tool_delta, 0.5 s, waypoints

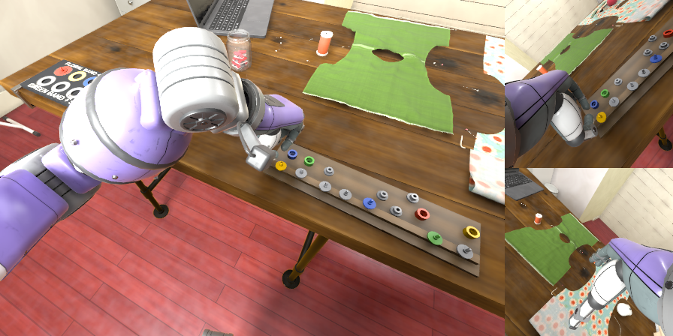R 421 43 239, 0 100 0, 20 0 98, 96, tips 15 -12 123, 21 106 124, 4 106 125, -13 107 122. L 45 315 251, 5 100 5, -73 7 -69, 2, tips 17 -34 107, 18 -60 108, 7 -43 74, -10 -40 66. Base. Head 11 55. Camera 354, 0 82 57, 100 0 0

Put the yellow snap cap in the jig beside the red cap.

R500500500 L506499512501501501500t500500500i500500500m500500500r500500500 B500500500
